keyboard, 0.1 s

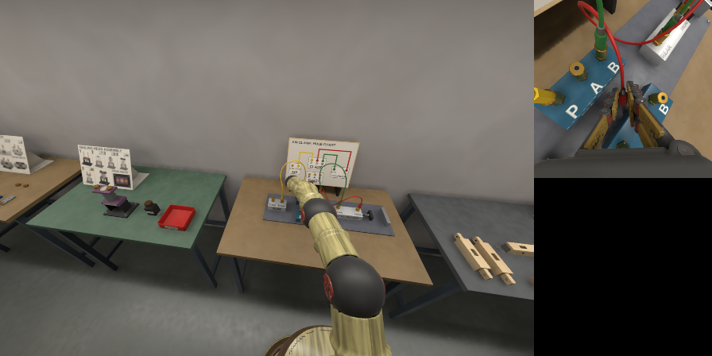R 296 902 733, 56 82 8, 50 -26 -83, 15. Base. Camera 961, 0 67 74, 100 0 0

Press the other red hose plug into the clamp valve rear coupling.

> x15
